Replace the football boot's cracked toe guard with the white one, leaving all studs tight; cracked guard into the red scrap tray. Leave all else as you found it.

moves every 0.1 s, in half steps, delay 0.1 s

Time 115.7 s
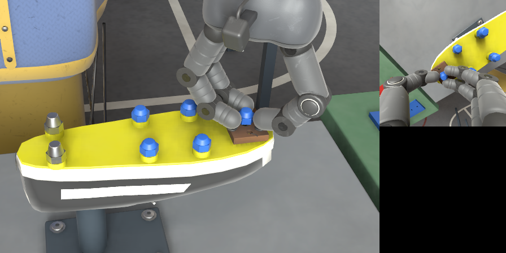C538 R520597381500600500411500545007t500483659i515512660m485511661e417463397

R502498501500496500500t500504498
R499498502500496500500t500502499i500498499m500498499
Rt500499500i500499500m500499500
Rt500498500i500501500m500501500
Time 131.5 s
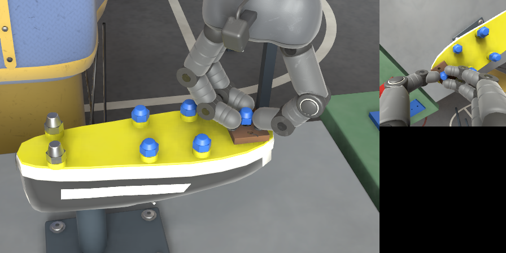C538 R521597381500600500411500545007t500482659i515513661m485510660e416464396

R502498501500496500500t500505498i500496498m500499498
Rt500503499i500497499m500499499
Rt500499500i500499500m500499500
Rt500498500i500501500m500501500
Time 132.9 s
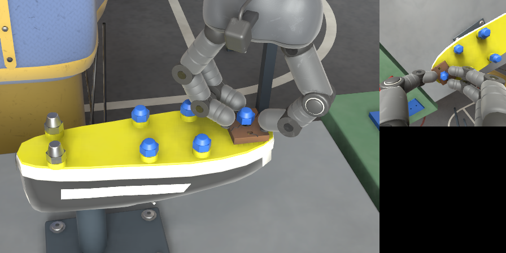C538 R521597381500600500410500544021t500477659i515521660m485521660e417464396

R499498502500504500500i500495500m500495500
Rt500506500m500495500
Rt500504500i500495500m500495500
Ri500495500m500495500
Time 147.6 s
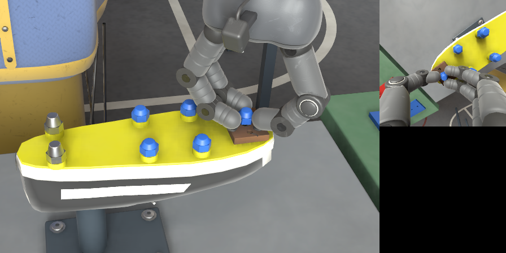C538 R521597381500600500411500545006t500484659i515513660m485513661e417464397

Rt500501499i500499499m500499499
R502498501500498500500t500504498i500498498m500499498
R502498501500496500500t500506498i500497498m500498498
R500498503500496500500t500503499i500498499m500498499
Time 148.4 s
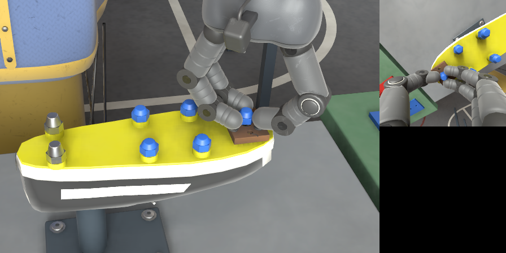C538 R521597381500600500410500543007t500483658i515512660m485511661e417463397

Rt500495500i500505500m500505500
Ri500508500m500509500
Rt500498500i500506500m500507499
Rm500504499
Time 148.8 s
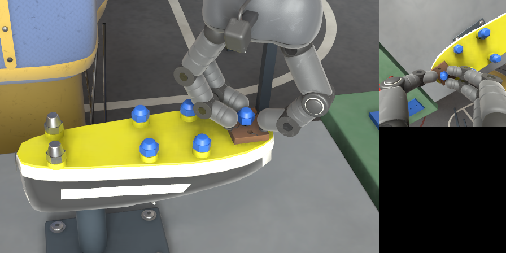C538 R521597381500600500410500543018t500478658i515519660m485518661e417463397

Ri500501500
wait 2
R500496500500502500500
R500496500500504500500t500505500i500496500m500496500
R500498500500504500500i500495500m500495500
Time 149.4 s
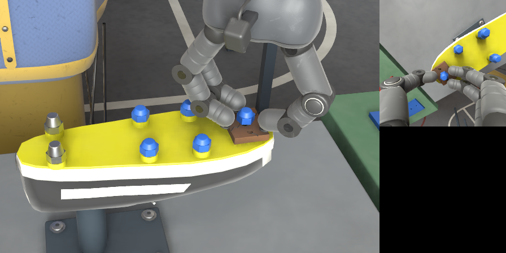C538 R521597381500600500410500544021t500478658i515521660m485520660e417463397

Rt500505500i500495500
Rt500503500i500495500m500495500
Rt500503500i500495500m500495500
Rt500503500i500495500m500495500
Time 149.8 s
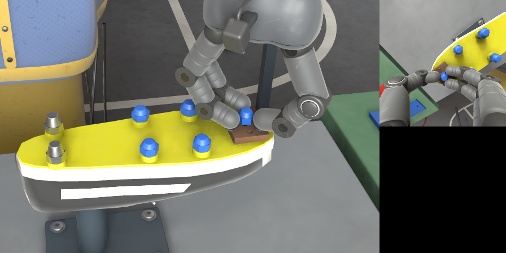C538 R521597380500600500411500545008t500484659i515514660m485514660e417464396

Rt500504500i500495500m500495500
Rt500499500i500499500m500495500
Rm500494499
R499498502500498500500t500501499i500498499m500498499
R499498502500496500500t500504498i500496498m500498498
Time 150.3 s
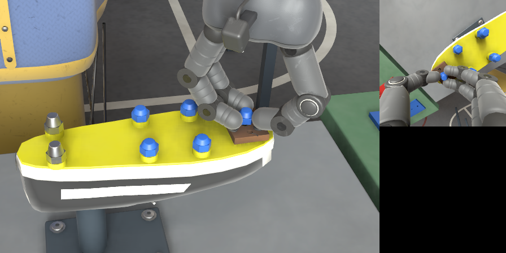C538 R521597381500600500411500545006t500484659i515511661m485511661e417464396

R502498501500496500500i500497498
Rt500501500i500500499m500499500
Rt500498500i500502500m500500501
R499498502t500496500i500503500m500502500
Rt500495500i500504500m500503500
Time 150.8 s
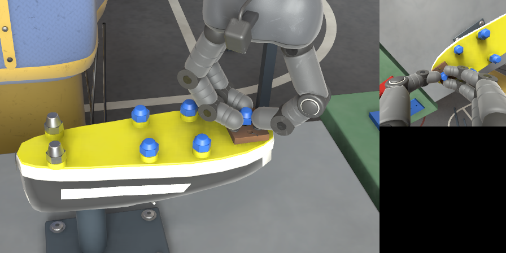C538 R521597381500600500410500543006t500484659i515512660m485512661e417463397

Rt500495500i500505500m500504500
Rt500496500i500508500m500510499
Rt500498500i500506500m500509499
Rm500506499
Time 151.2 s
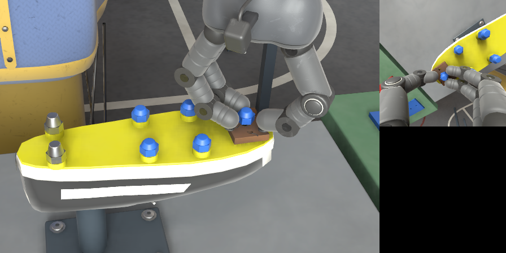C538 R521597380500600500410500543016t500479659i515517660m485517661e417463396

Ri500501500m500501500
Rm500498500
hold
R500498503500502500500
R500498503500504500500t500504500i500495500m500496500
R500498503500504500500t500505500m500495500
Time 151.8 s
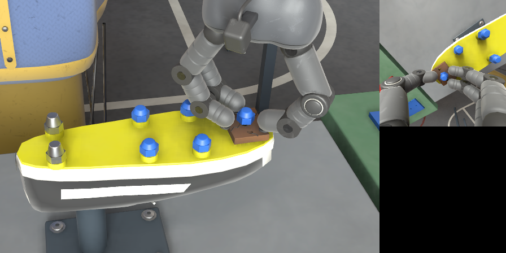C538 R521597380500600500410500544021t500478659i515521660m485521660e417464396

Ri500495500m500495500
Rt500504500i500495500m500495500
Rt500503500i500495500m500495500
Rt500503500i500495500m500495500
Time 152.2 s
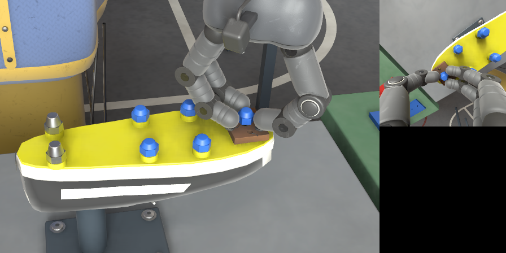C538 R521597381500600501411500545009t500483659i515514660m485515660e416464396

Rt500501500i500495500m500495500
Rt500499500i500500499m500494500
Rt500501499i500499499m500499499
R500498503497498500500t500503498i500498498m500498498
R500498503497496500500t500505497i500496498m500498497
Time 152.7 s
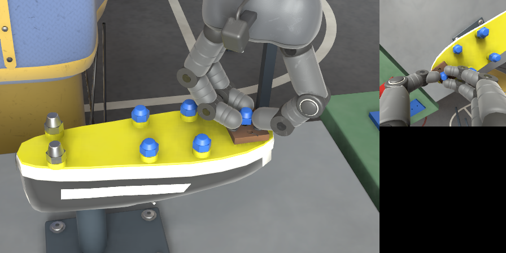C538 R521597381500600500411500545005t500484659i515512660m485511661e417463397

R500498503500496500500t500503499i500497499m500498499
Rt500501500i500499500m500499500
Rt500498501i500501501m500501501
Rt500497500i500503500m500503500
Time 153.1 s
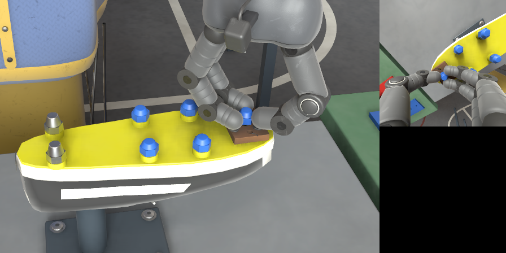C538 R521597381500600500410500543005t500484659i515512661m485512661e417463397

Rt500496500i500504500m500504500
Rt500495500i500505500m500505500
Rt500496500i500509500m500508500
Ri500506500m500506500
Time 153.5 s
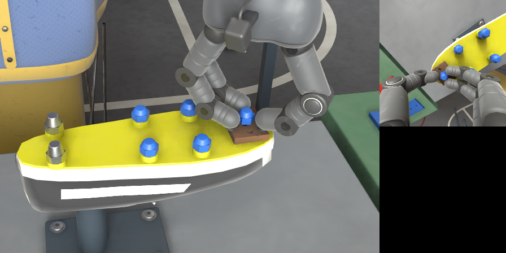C538 R521597381500600500410500543014t500480659i515516661m485516661e417463397

hold
hold
hold
R499498502500502500500m500500499
R499498502500504500500t500506500i500495499m500495499
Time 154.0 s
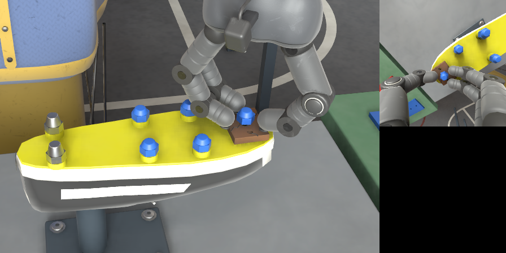C538 R521597381500600500410500543021t500478659i515521661m485521661e417463397

R499498502500504500500i500494500m500494500
Rm500495500
Rt500503500i500495500m500495500
Rt500498500i500494500m500495500
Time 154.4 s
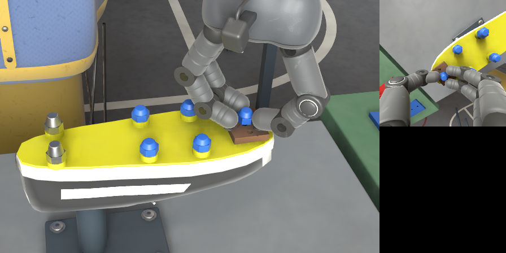C538 R521597381500600500411500545009t500484659i515515661m485515660e416464396

Ri500494500m500495500
Ri500494500m500495500
Ri500500499m500494500
Rt500502499i500499499m500499499
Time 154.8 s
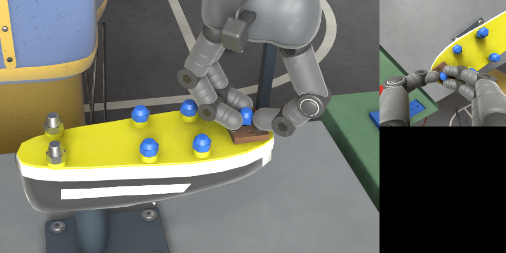C538 R520597381500600500411500545006t500481659i515510661m485510661e416464396

R502498501500498500500t500504498i500498498m500498498
R502498501500496500500t500506498i500496498m500497497
R500498500500496500500t500503498i500497498m500498498
Rt500499500i500499500m500499500
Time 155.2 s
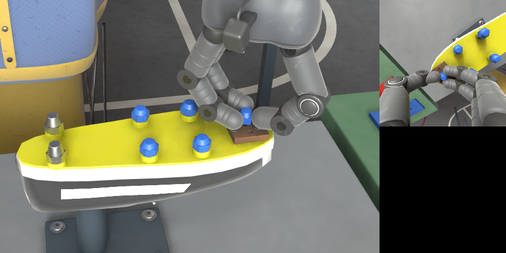C538 R520597381500600500410500543004t500484658i515510660m485511660e416464396

Rt500497501i500501501m500501501
Rt500496501i500503501m500502501
Rt500495500i500504500m500504500
Rt500495500i500505500m500505500
Rt500496500i500509499m500510499
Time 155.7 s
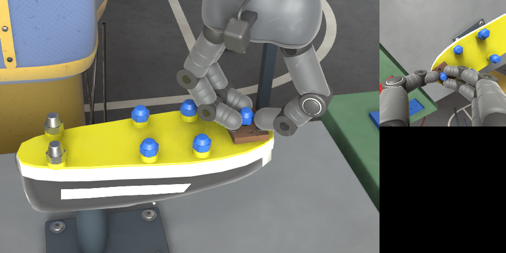C538 R521597381500600500410500543012t500479658i515513661m485513661e416464396

Rt500499500m500510499
R500498503m500506499
Rt500501500i500502500m500501500
Rm500498500
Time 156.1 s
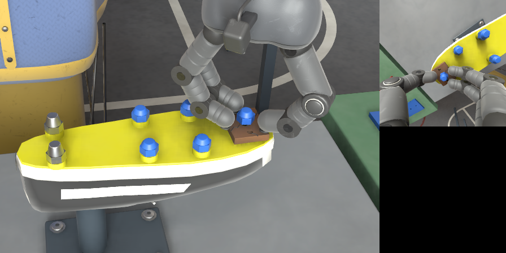C538 R521597380500600500410500543022t500478658i515521660m485522660e417464396

hold
R500498503500502500500
R500498503500504500500t500504500i500496500m500496500
R500498503500504500500t500505500i500495500m500495500
Ri500495500
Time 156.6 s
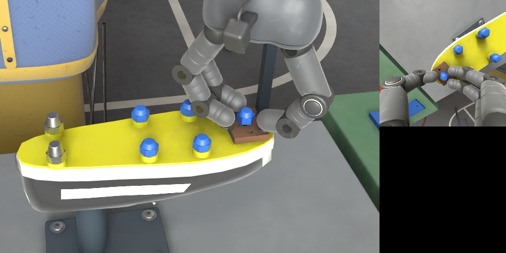C538 R521597381500600500411500545017t500480658i515519660m485519660e417464396

Rt500503500i500495500m500495500
Rt500503500i500495500m500495500
Rt500503500i500495500m500495500
Rt500504500i500495500m500495500
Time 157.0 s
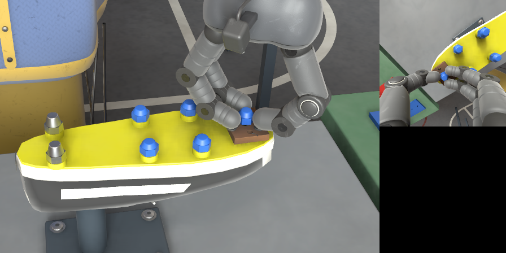C538 R521597381500600500411500545007t500484659i515513660m485513660e417464396

Rt500499500i500501500m500495500
Ri500501500m500495500
R500498503500498500500t500501499i500498499m500499499
R500498503500496500500t500504498i500496498m500499498
R499498502500496500500
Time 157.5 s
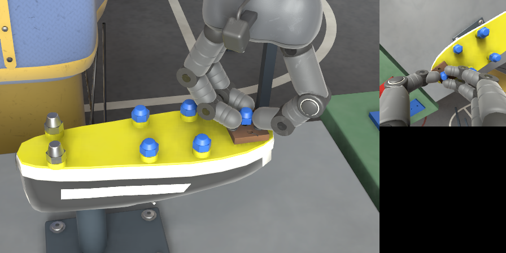C538 R521597381500600500410500544005t500484658i515512660m485511660e417464396

Rt500501500i500499500m500499500
Rt500498500i500502500m500500501
Rt500496500i500504500m500502501
Rt500495500i500505500m500503500
Rt500495500i500505500m500505500
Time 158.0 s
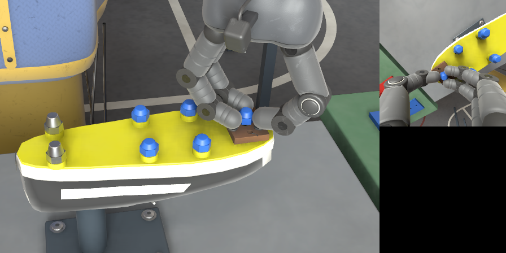C538 R521597381500600501410500543009t500482658i515514660m485512661e416464396

Rt500496500i500506500m500511499
Rt500498500m500508499
Rm500504499
R500498503
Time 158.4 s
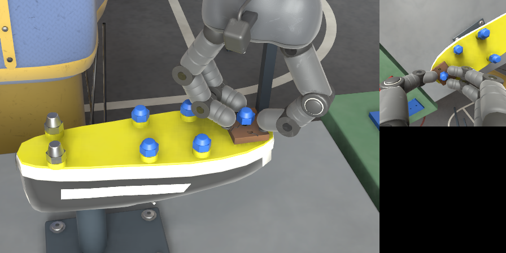C538 R520597381500600501410500543020t500478658i515520660m485520660e416464396

hold
hold
R502498501497502500500
R502500501497504500500t500506500i500496500m500496500
R500498503500504500500i500495500m500495500
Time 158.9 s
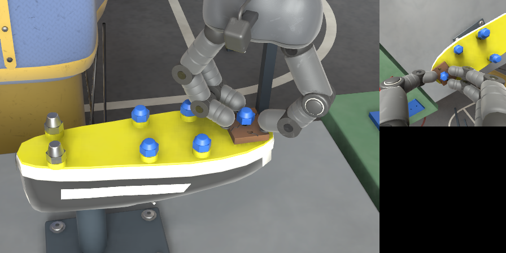C538 R521597381500600499411500545019t500479659i515520660m485520660e417464397

Rt500506500i500495500
R499498502t500504500i500495500m500495500
Rt500503500i500495500m500495500
Rt500499500i500495500m500495500
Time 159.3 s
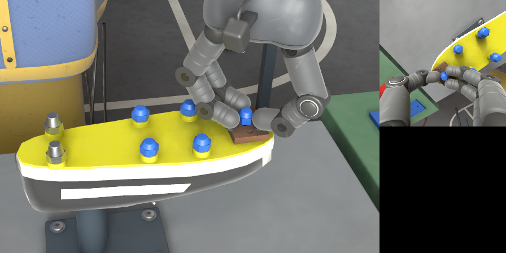C538 R521597381500600500411500546007t500485659i515514660m485514660e417464396

Rt500498500i500495500m500495500
Ri500500499m500495500
Rm500495500
R502498501500498500500t500502499i500498499m500499499
R502498501500496500500t500504498i500496499m500498498
